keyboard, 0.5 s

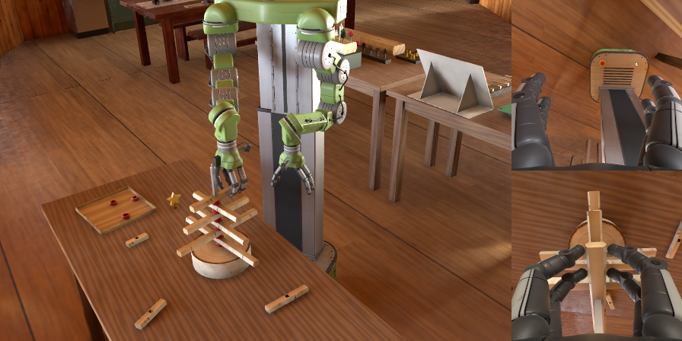R -129 879 1478, 0 100 0, 66 0 -75, 28, tips 18 -23 146, 18 22 146, -18 22 146, -18 -22 146. L 85 1041 1754, 0 100 0, -89 0 46, 126, tips 18 74 147, 18 -74 147, -18 -74 147, -18 74 147. Base. Camera 1131, -3 48 88, 100 6 0

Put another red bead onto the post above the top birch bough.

R> d1 r5 w1 z13 thumb 0 -2 0 index 0 3 0 middle 0 4 0 ring 0 -2 0
